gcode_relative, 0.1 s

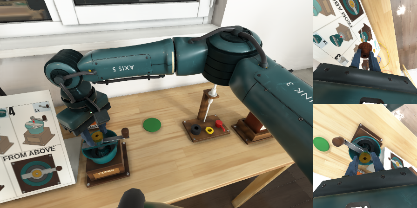R 392 122 157, 0 0 -100, -80 60 0, 39. L 327 432 251, 13 20 -97, -84 54 0, 23. Base. Head -8 41. Camera 113 -11 500, 75 -10 -66, -14 -99 0

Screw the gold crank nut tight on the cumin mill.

T1 G91 G1 X0.0 Y0.0 Z0.0 A0.0 B0.0 C0.1 S0.0
T2 G91 G1 X0.0 Y0.0 Z0.0 A0.0 B0.0 C0.0 S0.0
